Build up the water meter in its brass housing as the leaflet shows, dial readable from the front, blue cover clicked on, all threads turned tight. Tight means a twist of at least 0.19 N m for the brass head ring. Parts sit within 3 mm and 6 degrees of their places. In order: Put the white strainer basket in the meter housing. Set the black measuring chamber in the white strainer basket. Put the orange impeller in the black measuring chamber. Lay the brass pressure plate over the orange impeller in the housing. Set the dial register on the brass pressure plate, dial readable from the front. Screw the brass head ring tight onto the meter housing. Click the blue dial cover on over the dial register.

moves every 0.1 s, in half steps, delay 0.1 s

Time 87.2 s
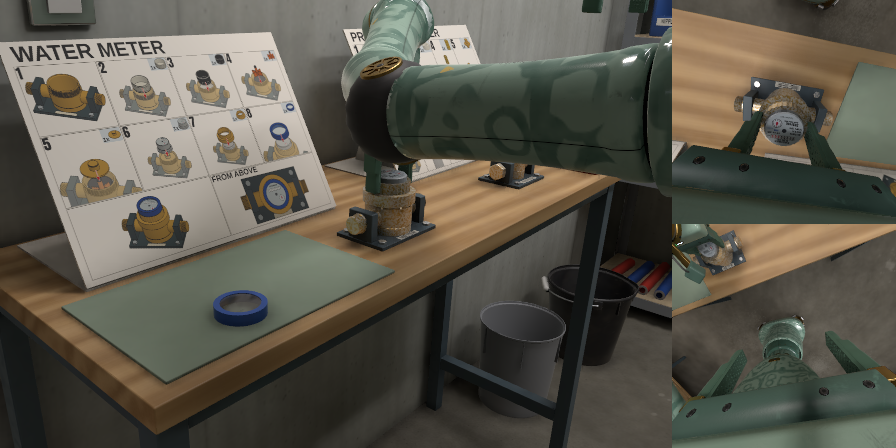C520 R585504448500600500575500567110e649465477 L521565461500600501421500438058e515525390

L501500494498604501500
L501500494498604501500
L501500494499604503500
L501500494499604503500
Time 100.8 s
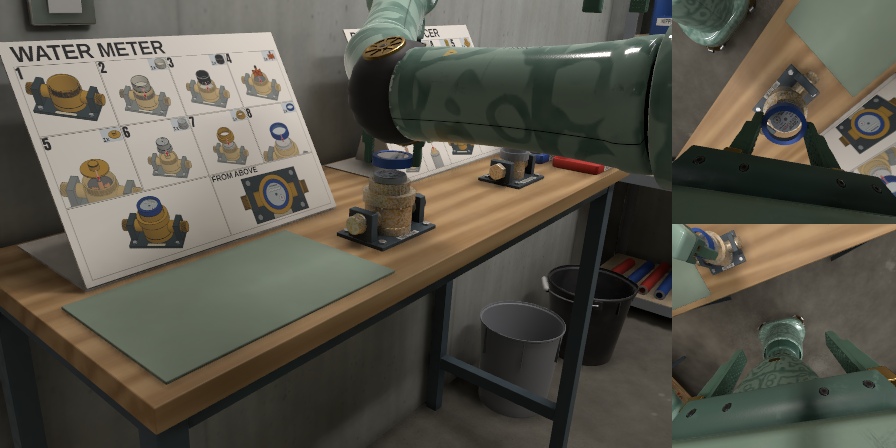C520 R585504448500600500575500567110e649465477 L522556461500600500403500524056e515521391

L497518502
L500520500
L502518499
L502516499
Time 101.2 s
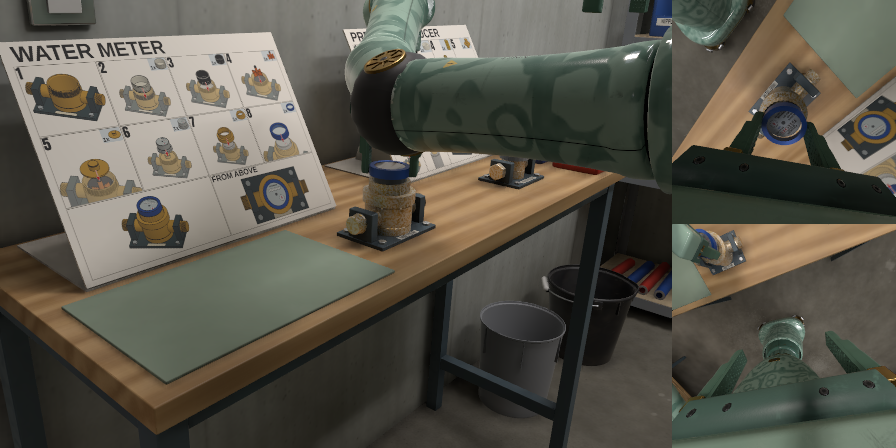C520 R585504448500600500575500567110e649465477 L521561461500600500403500524056e516523392

L500512500
L499514498
L499520498
L499524498
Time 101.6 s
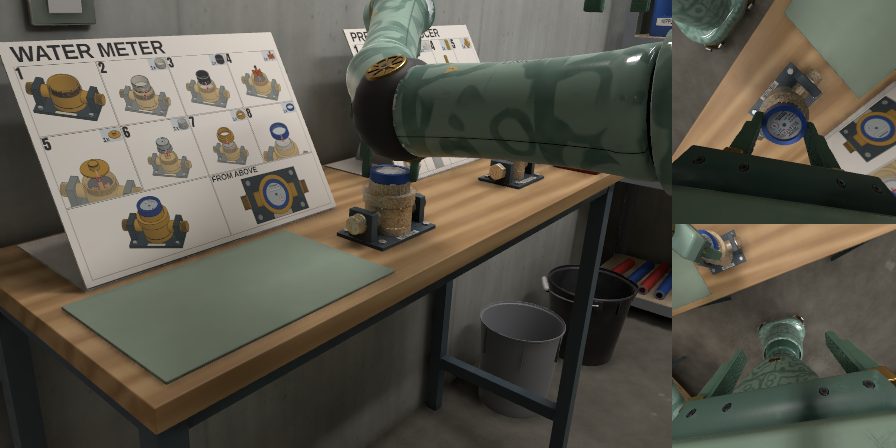C520 R586503448500600500575500567110e649465477 L521562461500600501403500524056e516525391

L499526498
L499528498
hold
hold
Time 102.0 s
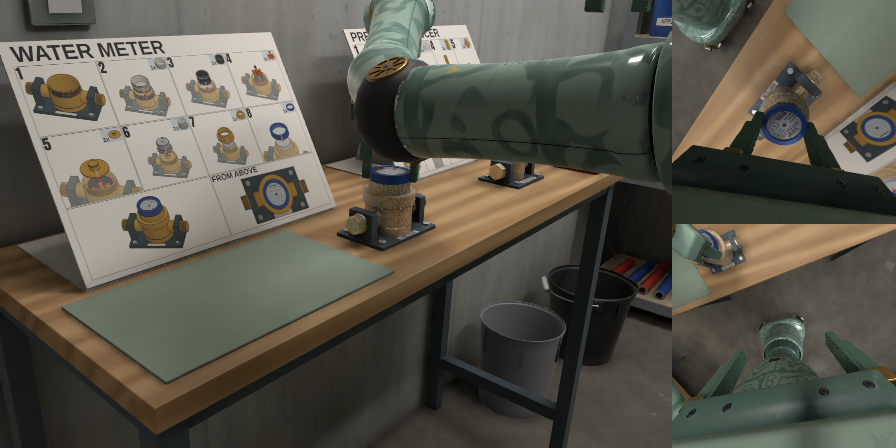C520 R586504448500600500575500567110e649465477 L521562462500600501403500524056e516525392

L499516498
L499504498
L499500498
L499496498
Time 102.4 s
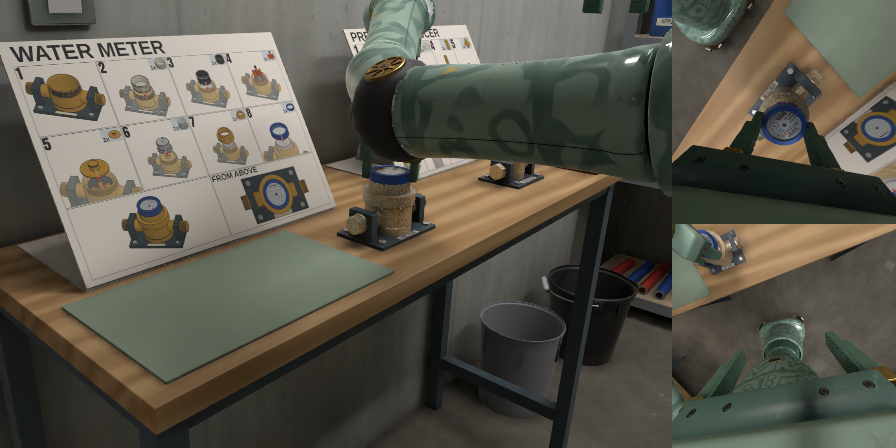C520 R585504448500600500575500567110e649465477 L521562462500600501403500524056e516525391

hold
hold
L499496498500500500529
hold
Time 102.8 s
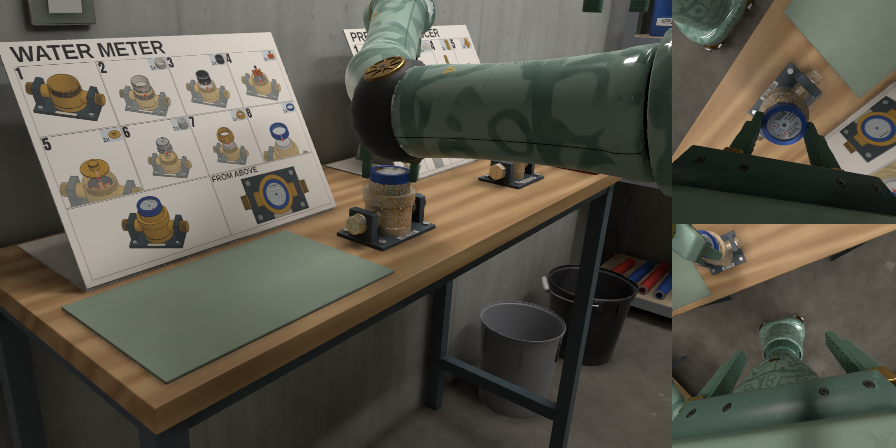C520 R585504448500600500575500567110e649465477 L521562462500600501403500524058e516525391

hold
L502498499
L502490499498500501525
L502478499
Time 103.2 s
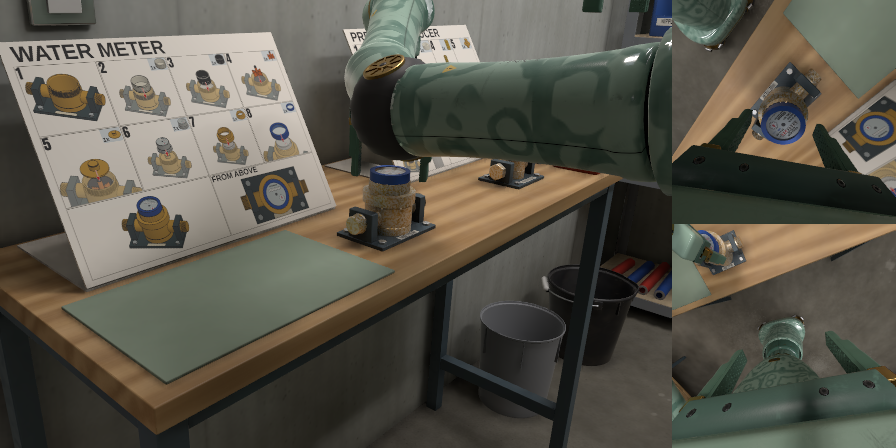C520 R585504448500600500575500567110e649465477 L521561461500600500403500524100e516525391

L503456498500500500500
L507432496
L513420487
L526422473
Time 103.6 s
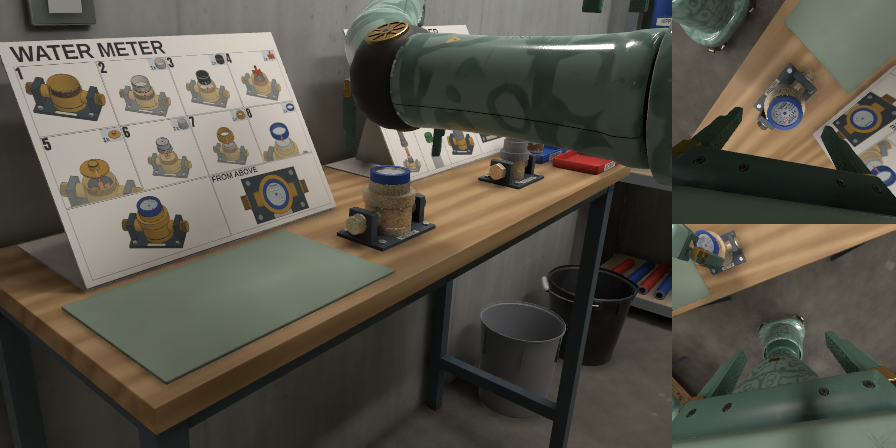C520 R585504448500600500575500567110e649465477 L522550461500600500403499524110e515518392

L537432466
L543444460
L537460466e486456478
L525476476e491462482
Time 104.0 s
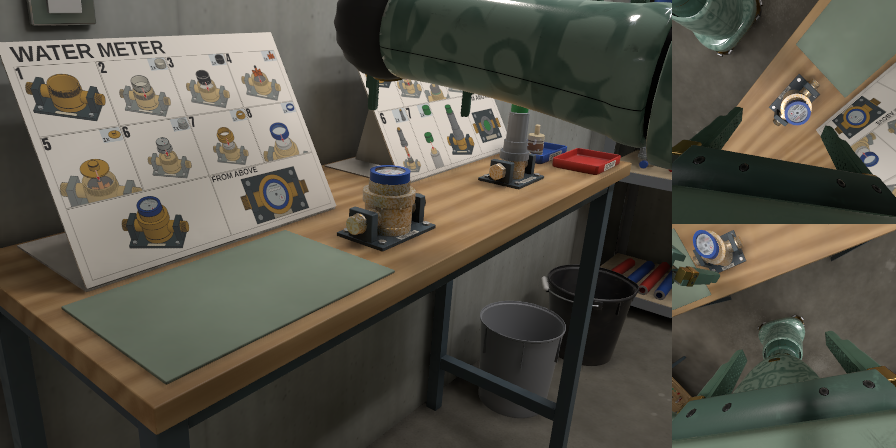C520 R585504448500600500575500567110e649465477 L529536453499600501403499525110e512506388

L514486486
hold
hold
hold
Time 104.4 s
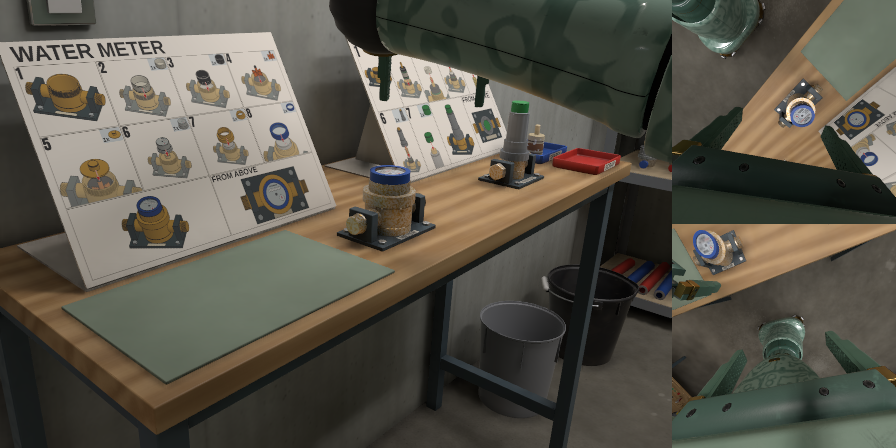C520 R585504448500600500575500567110e649465477 L532533451499600500403499524110e511500386

hold
L502500499
hold
hold
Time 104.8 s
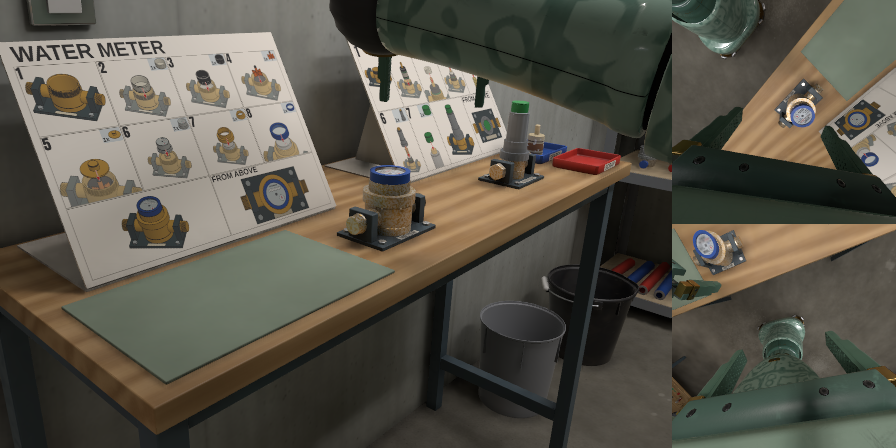C520 R585504448500600500575500567110e649465477 L532534451500600500403500525110e511500386

hold
hold
hold
hold
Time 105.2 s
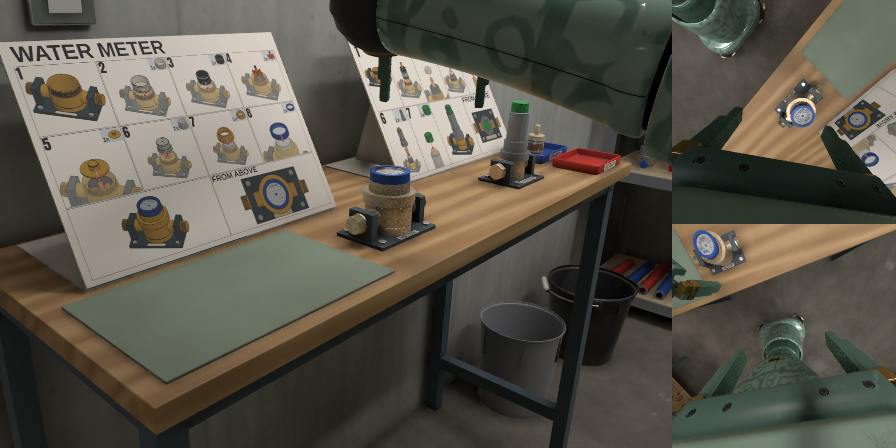C520 R585504448500600500575500567110e649465477 L532534451500600500403500525110e511501386

hold
hold
hold
hold
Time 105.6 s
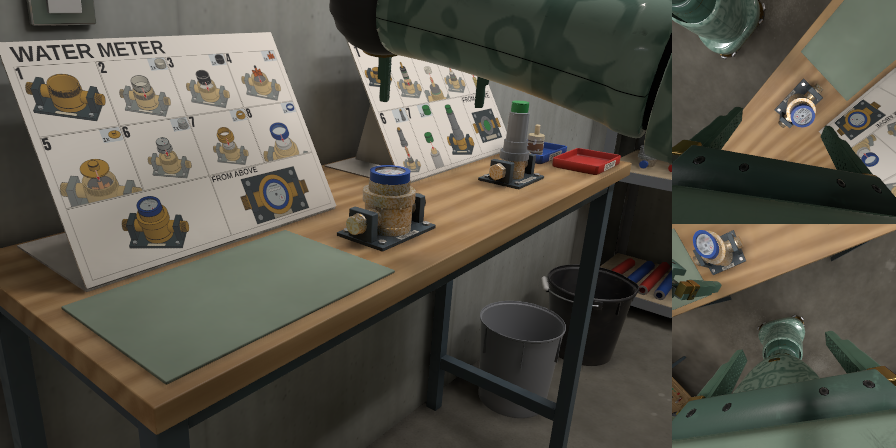C520 R585504448500600500575500567110e649465477 L532534451500600500403500525110e511501386

hold
hold
hold
hold
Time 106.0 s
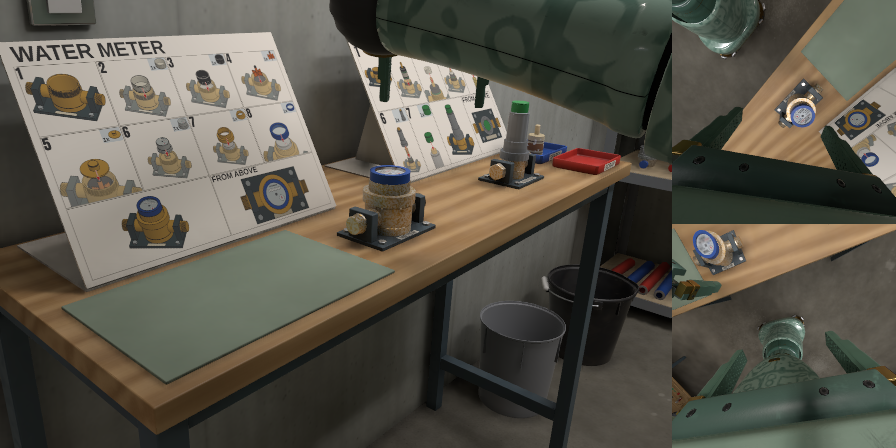C520 R585504448500600500575500567110e649465477 L532534451500600500403500525110e511501386

done
